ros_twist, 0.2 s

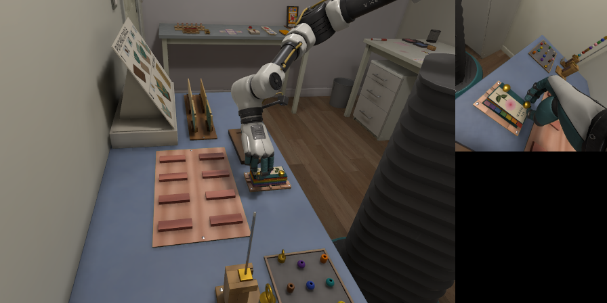R 312 -432 818, 0 0 -100, 62 78 0, 14, tips 8 33 123, 25 60 125, 6 64 126, -10 42 56, -22 41 51. Base. Camera 892 -176 1310, -70 -44 -57, -56 82 5

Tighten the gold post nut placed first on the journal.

twist: {linear: {x: 0.000, y: 0.001, z: 0.027}, angular: {x: -0.01, y: 0.01, z: 0.10}}
gripper: {position: 0.015}
thumb: {thumb_x: 0.005, thumb_y: -0.002, thumb_z: 0.000}
index: {index_x: 0.000, index_y: 0.000, index_z: 0.000}
middle: {middle_x: 0.000, middle_y: 0.000, middle_z: 0.000}
ring: {ring_x: 0.000, ring_y: 0.000, ring_z: 0.000}
little: {little_x: 0.000, little_y: 0.000, little_z: 0.000}
cmd_vel: {linear: {x: 0.000, y: 0.000}, angular: {z: 0.00}}
